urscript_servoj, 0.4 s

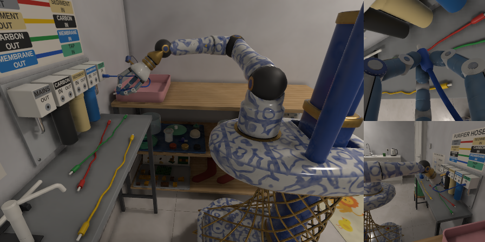R joints 87 77 93 110 109 -38 -16, 595 -144 970, 68 36 -64, -49 -42 -76, 9, tips 0 -13 146, 13 8 146, -9 2 146. Torso joints 495. Base. Camera 297 602 1226, 5 -89 -46, -100 -6 1
servoj([1.5228, 1.3399, 1.6166, 1.9190, 1.9071, -0.6612, -0.2798])
rq_move(239)
set_thumb([0.000, -0.013, 0.146])
set_index([0.013, 0.008, 0.146])
set_middle([-0.009, 0.002, 0.146])
set_torso([0.495])
set_base([0.000, 0.000, 0.0000])

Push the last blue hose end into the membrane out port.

servoj([1.4711, 1.1520, 1.4956, 1.8800, 1.6500, -0.3927, 0.2505])
rq_move(255)
set_thumb([0.000, -0.002, 0.140])
set_index([-0.003, -0.002, 0.136])
set_middle([0.008, -0.004, 0.135])
